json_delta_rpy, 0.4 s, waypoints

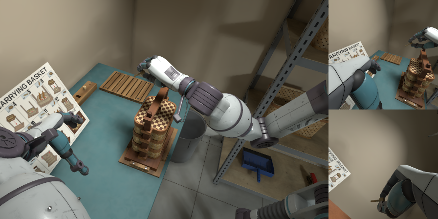R 679 -184 321, 67 -51 -54, 63 1 78, 2, tips 21 41 153, 25 71 155, 9 56 79. L 743 134 256, -47 -35 -81, -61 80 0, 119, tips 21 26 145, 30 -142 146, 5 -143 148. Base. Camera 487 456 795, 10 -71 -69, -95 -28 15

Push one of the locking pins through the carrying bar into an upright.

{"right": {"position": {"x": -133.5, "y": 70.0, "z": -2.6}, "rotation": {"roll": -2.4, "pitch": -24.4, "yaw": -5.7}, "grip": 0.00, "thumb": {"thumb_x": 1.8, "thumb_y": 9.4, "thumb_z": -2.3}, "index": {"index_x": 1.3, "index_y": -10.0, "index_z": -3.1}, "middle": {"middle_x": 0.0, "middle_y": 0.0, "middle_z": -0.1}}, "left": {"position": {"x": -0.5, "y": 0.0, "z": -0.5}, "thumb": {"thumb_x": 0.6, "thumb_y": -0.4, "thumb_z": 0.1}, "index": {"index_x": 0.0, "index_y": -0.2, "index_z": -0.4}, "middle": {"middle_x": 0.5, "middle_y": 0.9, "middle_z": 0.2}}, "base": {"forward": -0.2, "left": 0.1, "turn_left": 0.0}}
